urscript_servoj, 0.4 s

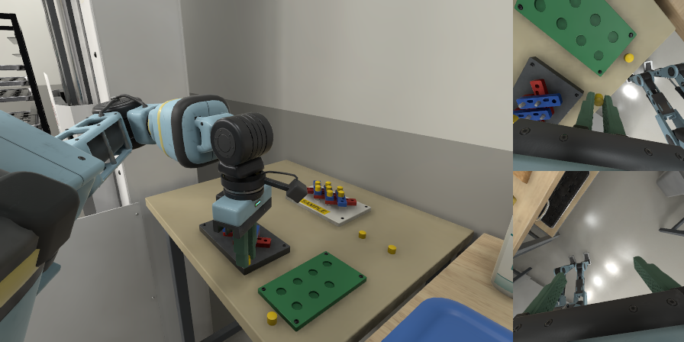R joints 11 126 38 100 -52 99 -150, 415 -379 296, 0 0 -100, 0 -100 0, 110. L joints 85 100 -51 139 99 -91 13, 297 404 74, 0 0 -100, -47 -88 1, 15. Torso joints 405. Base. Camera 317 -4 388, 0 93 -36, 100 -1 -2
servoj([0.1941, 2.2067, 0.6625, 1.7380, -0.9071, 1.7363, -2.6168]) # right
rq_move(0) # right
servoj([1.4830, 1.7379, -0.8877, 2.4205, 1.7354, -1.5930, 0.2231]) # left
rq_move(221) # left
set_torso([0.405])
set_base([0.000, 0.000, 0.0000])

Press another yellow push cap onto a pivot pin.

servoj([0.1931, 2.2062, 0.6620, 1.7381, -0.9078, 1.7356, -2.6172]) # right
servoj([1.5354, 1.8680, -0.9980, 2.1776, 1.7399, -1.5654, -0.5103]) # left
rq_move(255) # left
